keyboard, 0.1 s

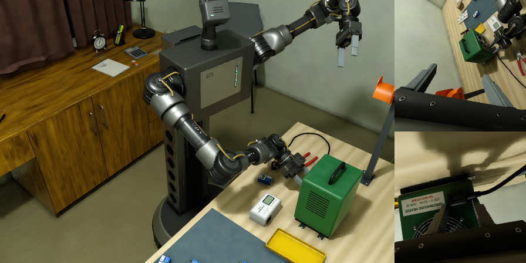R 441 1115 1056, 67 47 -58, 66 0 75, 48. L 541 664 1247, -13 61 -78, -9 78 62, 92. Base. Camera 1187, 0 63 78, 100 0 0

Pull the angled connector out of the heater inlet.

R> x40
